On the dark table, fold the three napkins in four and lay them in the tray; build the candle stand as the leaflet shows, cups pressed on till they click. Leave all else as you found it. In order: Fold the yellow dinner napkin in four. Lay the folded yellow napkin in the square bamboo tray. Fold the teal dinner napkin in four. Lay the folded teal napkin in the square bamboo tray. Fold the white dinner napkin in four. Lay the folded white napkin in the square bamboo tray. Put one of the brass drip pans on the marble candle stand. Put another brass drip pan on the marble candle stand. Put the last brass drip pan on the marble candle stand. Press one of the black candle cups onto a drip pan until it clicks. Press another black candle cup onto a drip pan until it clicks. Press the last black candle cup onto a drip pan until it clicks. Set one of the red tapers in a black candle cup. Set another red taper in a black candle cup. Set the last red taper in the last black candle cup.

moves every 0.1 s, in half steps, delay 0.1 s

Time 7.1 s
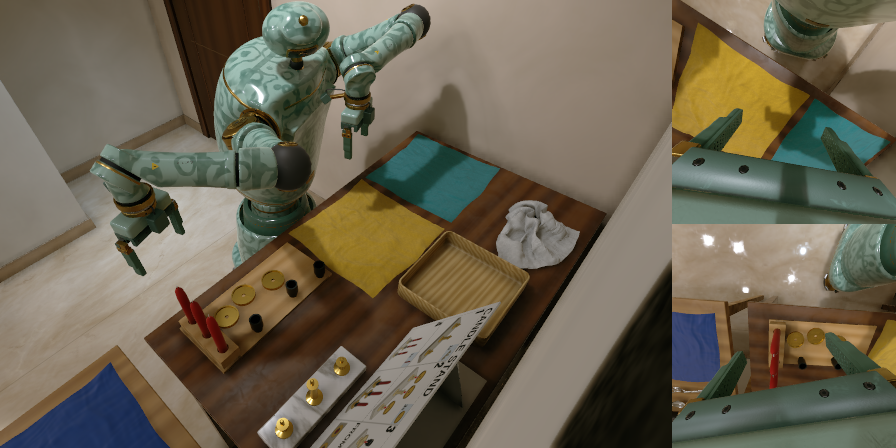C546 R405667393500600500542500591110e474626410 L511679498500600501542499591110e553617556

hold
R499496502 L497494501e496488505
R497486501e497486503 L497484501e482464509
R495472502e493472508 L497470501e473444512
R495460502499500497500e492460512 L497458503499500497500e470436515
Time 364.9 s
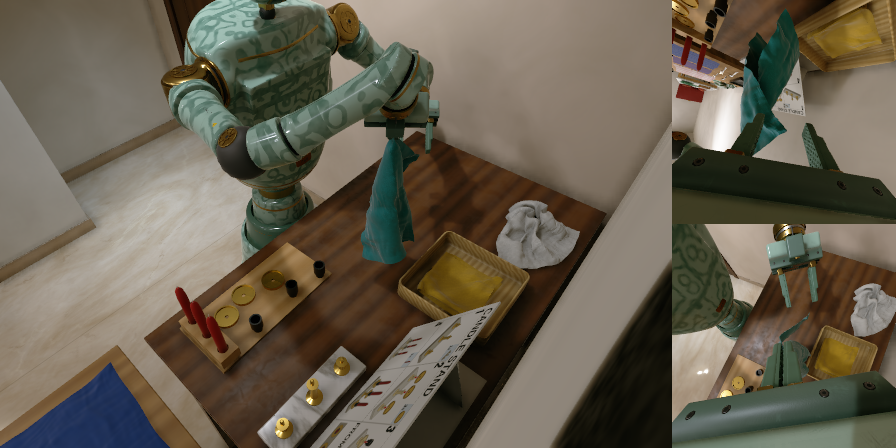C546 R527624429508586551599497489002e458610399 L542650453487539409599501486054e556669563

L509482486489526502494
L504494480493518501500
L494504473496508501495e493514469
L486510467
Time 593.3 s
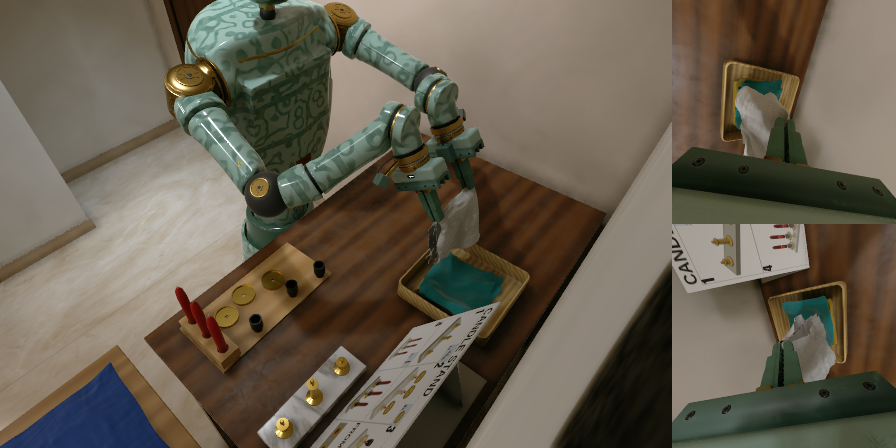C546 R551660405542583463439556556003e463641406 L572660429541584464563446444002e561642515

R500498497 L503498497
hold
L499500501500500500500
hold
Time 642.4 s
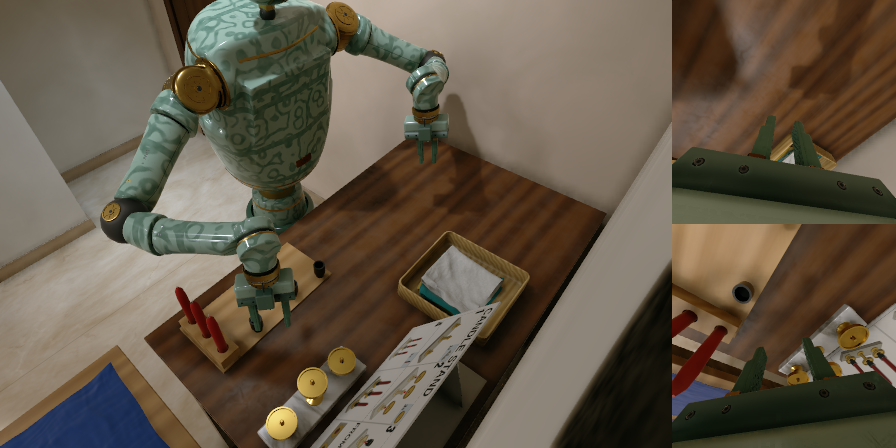C546 R462696366503597478599499513050e391648398 L559684485514598487595483474024e569650559

R455532549501508501494e455488516
R459538541501506501500
R462540532
R471532521
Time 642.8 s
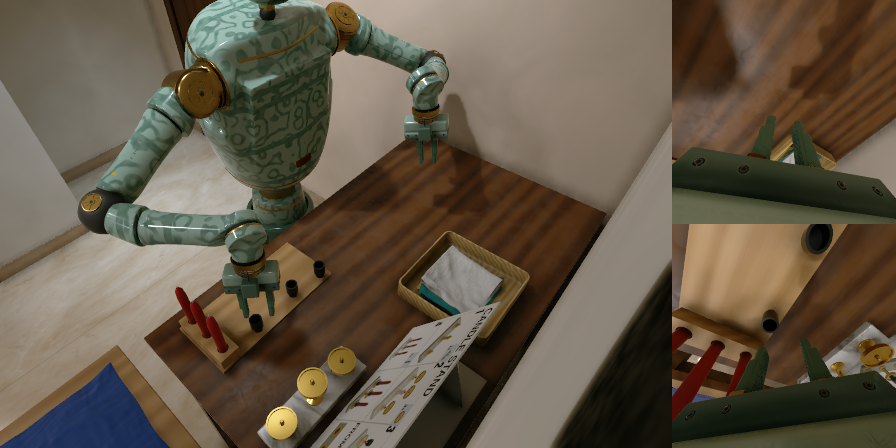C546 R453703376502597478600499507044e380645401 L559684485514598487595483474024e569650559

R480522513
R488512505
hold
hold
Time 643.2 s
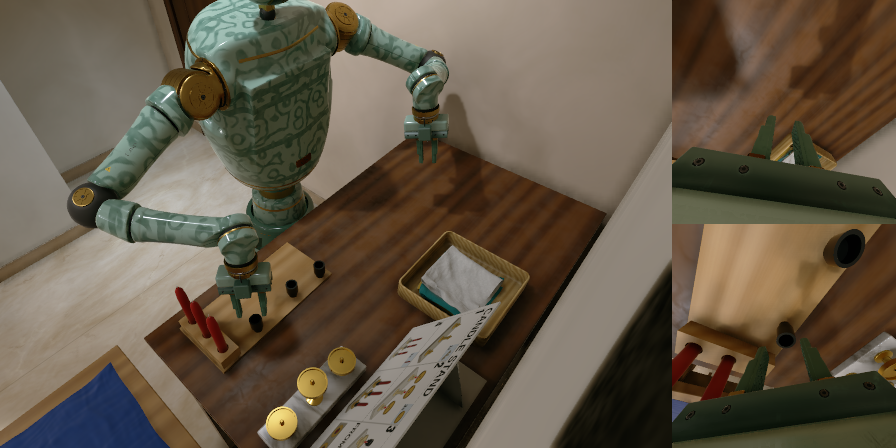C546 R448709380502597478600499507044e376643403 L559684485514598487595483474024e569650559

hold
R500504500
R501512499
R503524497
R503534497500500500497
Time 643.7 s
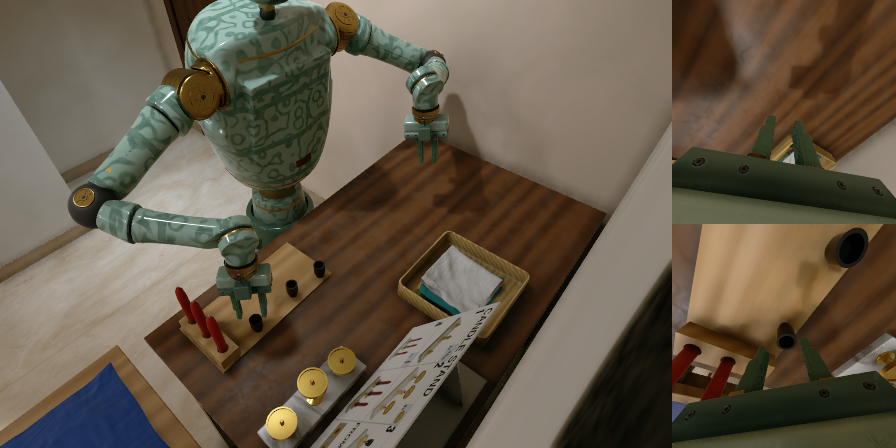C546 R448710379502598478600500507044e377644403 L559684485514598487595483474024e569650559

R503536497
R503534497
R502526496
R501516499
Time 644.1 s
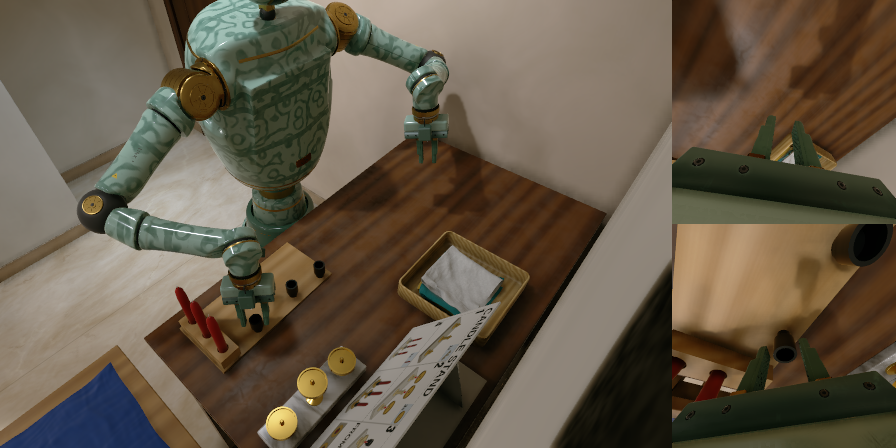C546 R449717379502598478600500507041e378649404 L559684485514598487595483474024e569650559

R501506499
R500502500
hold
hold
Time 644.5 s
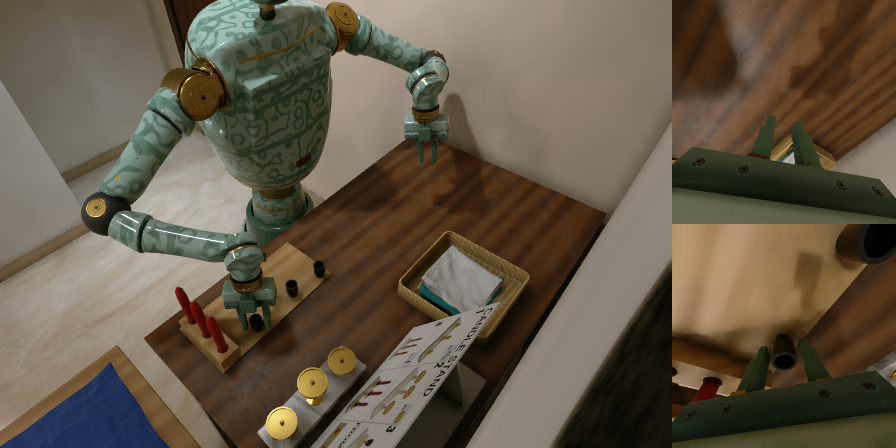C546 R449720378502598478600500507041e379651405 L559684485514598487595483474024e569650559

R500498500500500500460
R500498500500500500460
R499498501500500500471
hold
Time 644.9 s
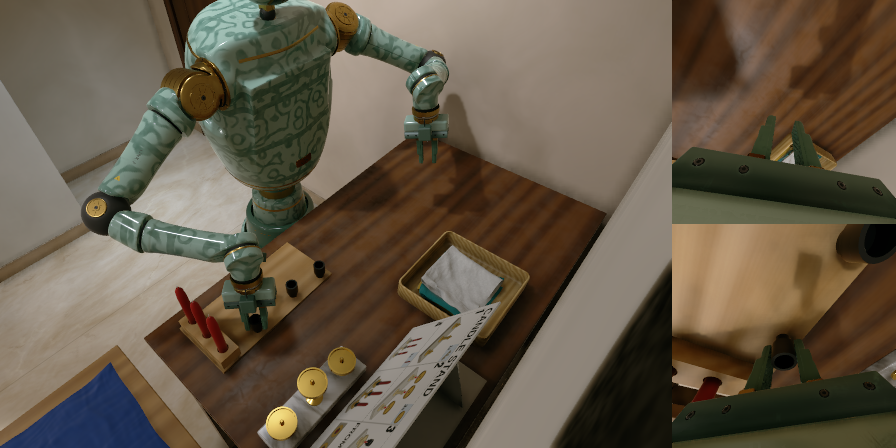C546 R449720378502598478600500507029e379651405 L559684485514598487595483474024e569650559

hold
R501500501
hold
hold
hold
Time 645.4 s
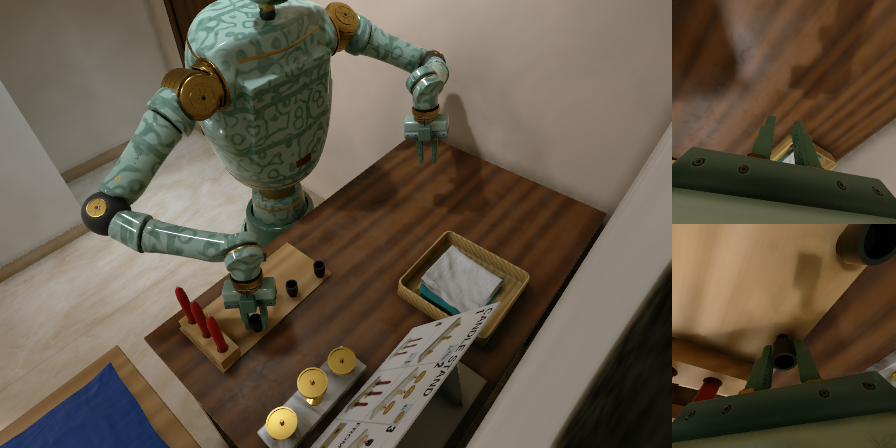C546 R450720378502598478600500507029e379651405 L559684485514598487595483474024e569650559

R499486501
R499470501
R500452500500498500500
R505438493
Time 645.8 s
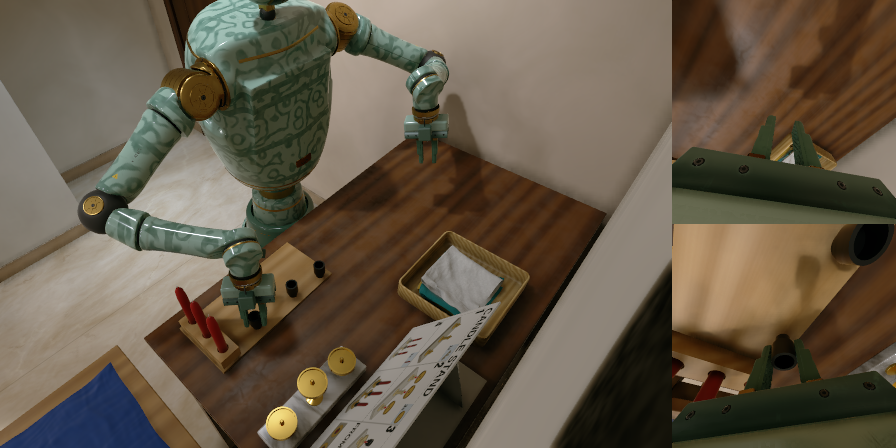C546 R449716378502598478600500507029e378649404 L559684485514598487595483474024e569650559

R518434475500496500500
R534438458501494499500
R542450445501494499500
R541462438500494500500
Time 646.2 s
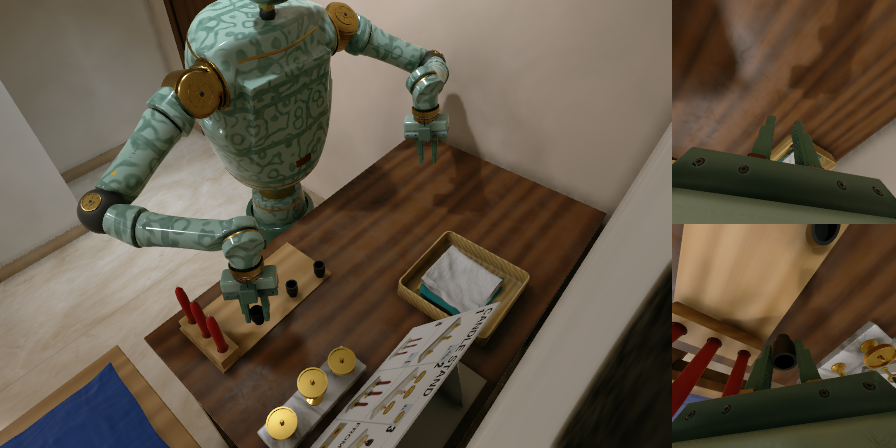C546 R455702372503598479599499511029e381645401 L559684485514598487595482474024e569650559

R537470434499492501500
R531478431499490499500
R525482423499490499500
R519484417497490500500
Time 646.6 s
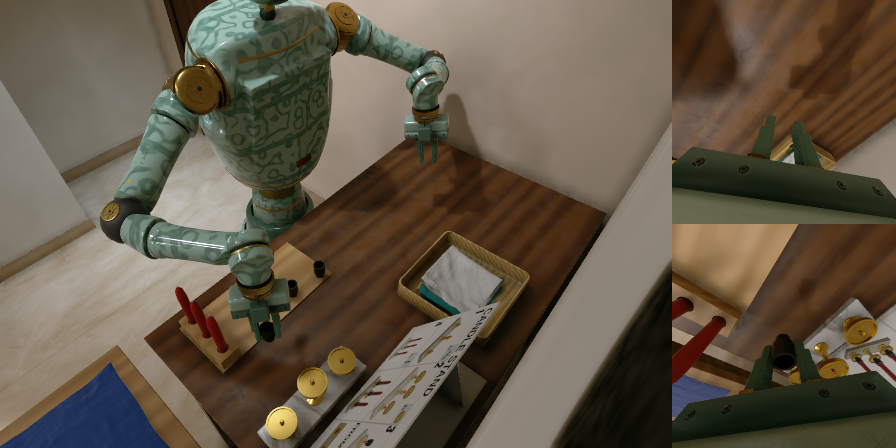C546 R462696357505598479599499517029e392649397 L559684485514598487595482474024e569650559

R517488414497490500500
R515492416499490499500
R515496416499492499500
R517500417497494500500
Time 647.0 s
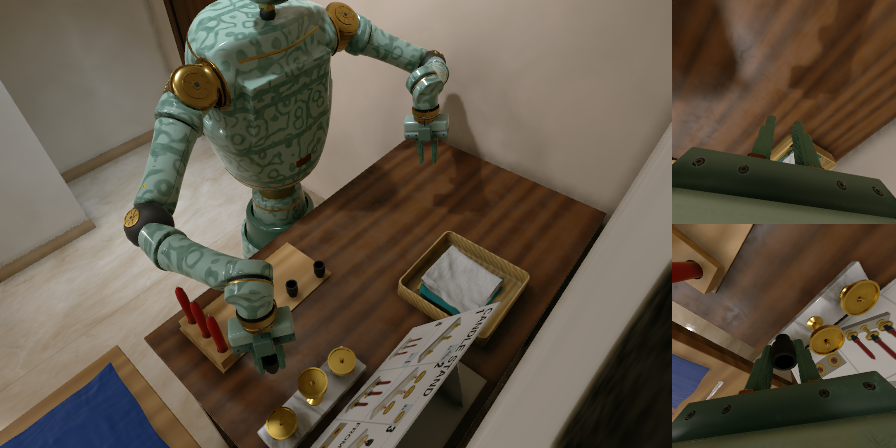C546 R466694339506598480597499524029e404650395 L559684485514598487595482474024e569650559

R516510423497496500500
R515518430
R509518448
R504512466
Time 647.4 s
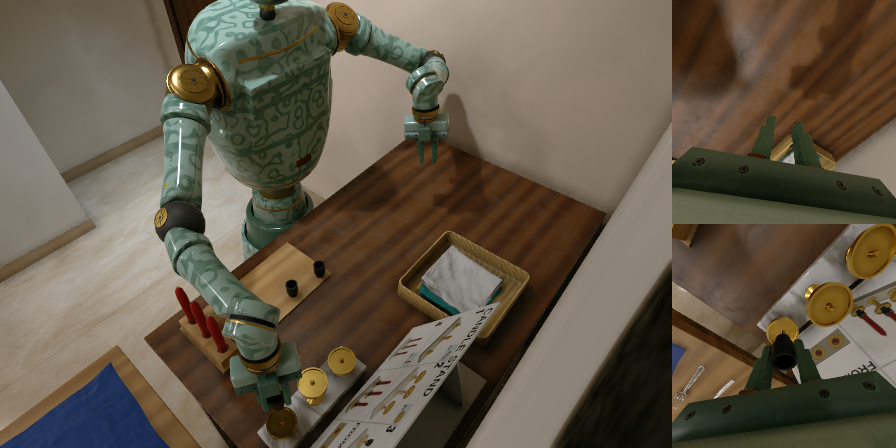C546 R470696323507598480596498527029e421647392 L559684485514598487595482474024e569650559

R501508483
hold
R497500500
hold
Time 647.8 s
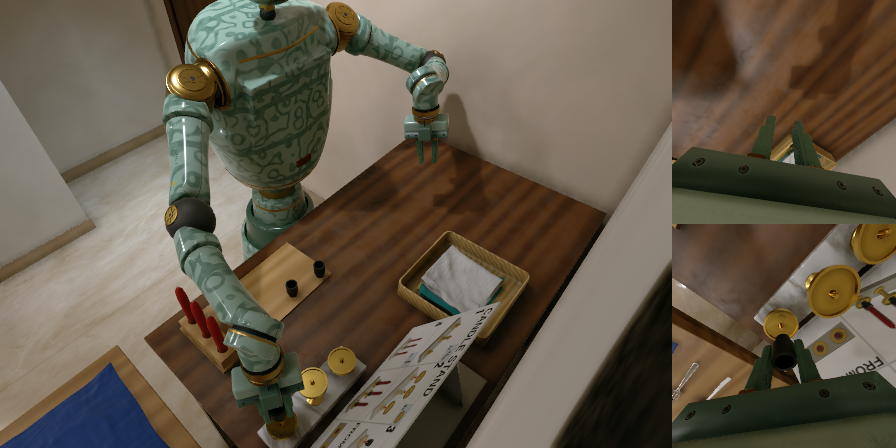C546 R470697319507598479596499527029e427645392 L559684485514598487595483474024e569650559

hold
R500502500
R500506500
R500512500
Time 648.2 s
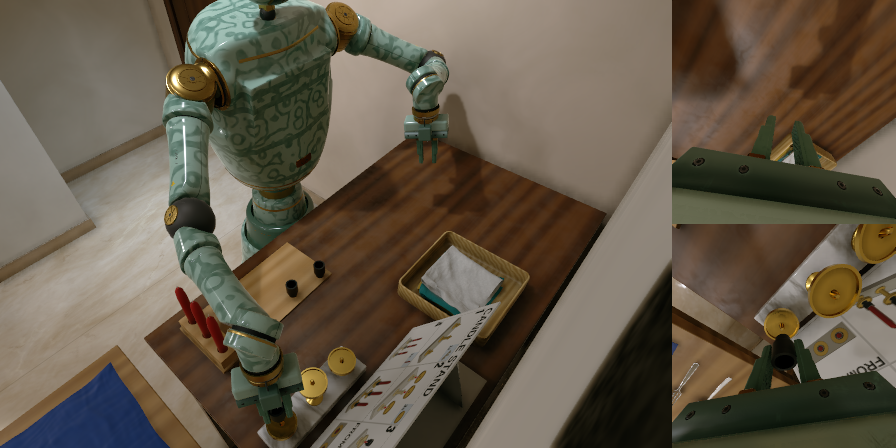C546 R470698319507598479596499527029e427645392 L559684485514598487595483474024e569650559

R499516501
R500518503
R500516503
R499512501
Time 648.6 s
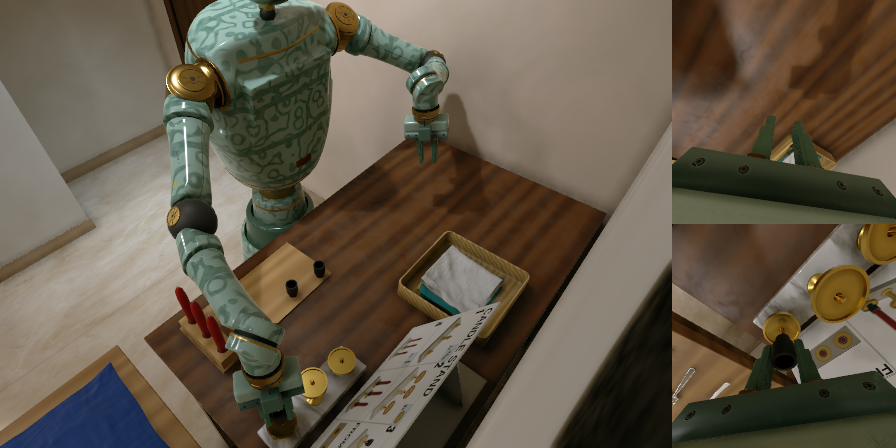C546 R470701319507598479596499527029e428646392 L559684485514598487595483474024e569650559

R500508500
hold
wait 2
R499500501
R499502501
